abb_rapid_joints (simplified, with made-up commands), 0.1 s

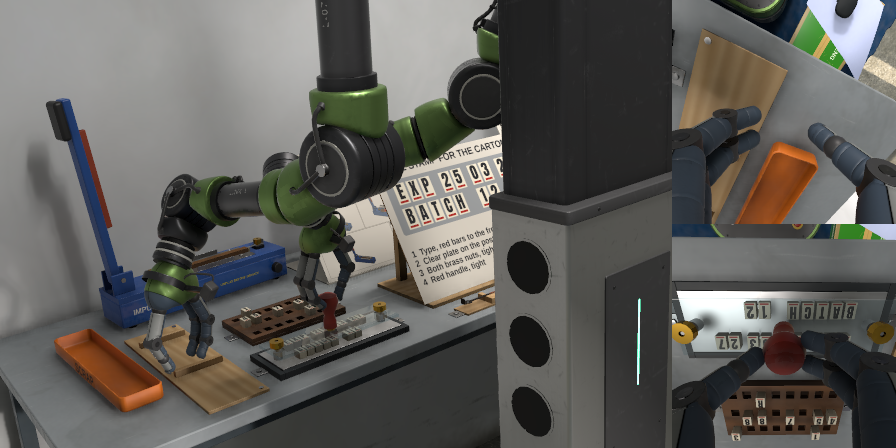R joints -49 18 58 -29 -103 -46, 403 70 90, 1 2 -100, -10 99 1, 29, tips 0 -24 145, 12 22 146, -12 21 146. L joints 14 -7 88 -39 -88 -79, 371 364 88, -1 -1 -100, -35 94 0, 40, tips 0 29 146, 12 -27 146, -12 -28 147. Torso joints 841. Base. Camera -720 778 605, 80 -53 -28, -57 -82 -9
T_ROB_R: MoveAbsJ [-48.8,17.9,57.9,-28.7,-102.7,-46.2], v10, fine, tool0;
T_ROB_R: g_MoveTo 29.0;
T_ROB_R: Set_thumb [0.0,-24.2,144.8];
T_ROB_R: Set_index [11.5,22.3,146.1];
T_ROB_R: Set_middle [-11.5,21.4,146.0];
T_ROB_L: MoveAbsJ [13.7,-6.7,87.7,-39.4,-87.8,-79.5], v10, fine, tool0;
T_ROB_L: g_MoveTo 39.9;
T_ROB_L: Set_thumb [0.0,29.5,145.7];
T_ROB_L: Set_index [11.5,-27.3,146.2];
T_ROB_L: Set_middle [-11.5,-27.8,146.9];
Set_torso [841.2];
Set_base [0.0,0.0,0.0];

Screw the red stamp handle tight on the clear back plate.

T_ROB_R: MoveAbsJ [-44.1,23.5,49.1,-8.0,-111.7,-12.0], v1000, fine, tool0;
T_ROB_R: g_MoveTo 14.0;
T_ROB_R: Set_thumb [0.0,-11.8,140.7];
T_ROB_R: Set_index [11.5,14.3,144.0];
T_ROB_R: Set_middle [-11.5,13.8,143.7];
T_ROB_L: MoveAbsJ [13.8,-6.7,87.7,-39.4,-87.8,-79.5], v10, fine, tool0;
T_ROB_L: g_MoveTo 39.8;
T_ROB_L: Set_thumb [0.0,29.4,145.8];
T_ROB_L: Set_index [11.5,-27.1,146.1];
T_ROB_L: Set_middle [-11.5,-27.9,146.4];
Set_base [0.1,0.0,0.0];
